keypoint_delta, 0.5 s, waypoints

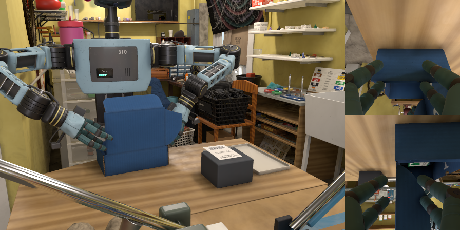R -215 290 865, 75 57 33, -39 -1 92, 42, tips 19 -29 131, 19 29 131, -19 36 131, -19 -29 131. L -33 337 1027, -54 81 -23, 40 0 -92, 56, tips 19 36 131, 19 -36 131, -19 -36 131, -19 36 131. Base. Camera 1290, 0 24 97, 100 1 0

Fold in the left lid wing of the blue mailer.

R443485517480533477468533503t500493500i500507500m500502500r500493500 L495509498507505499504504508t500500500i500500500m500500502r500499501 B500500500
